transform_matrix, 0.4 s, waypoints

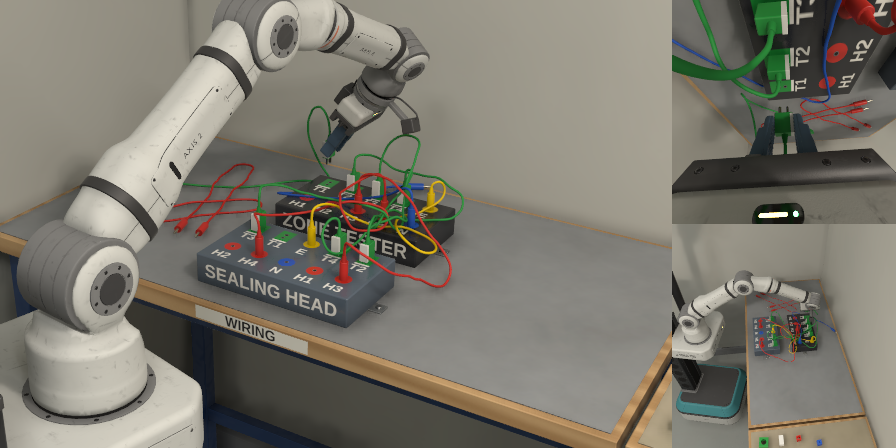R 706 207 123, -14 54 -83, -97 -25 0, 24. Base. Camera -534 -1001 805, 65 63 -43, 70 -71 2
matrix: 0.202 -0.969 -0.141 0.706 -0.803 -0.247 0.543 0.207 -0.561 0.003 -0.828 0.123; gripper: 0.024
base: 0.000 0.000 0.000

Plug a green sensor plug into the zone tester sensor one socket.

matrix: 0.201 -0.970 -0.140 0.706 -0.805 -0.245 0.541 0.207 -0.559 0.004 -0.829 0.097; gripper: 0.000
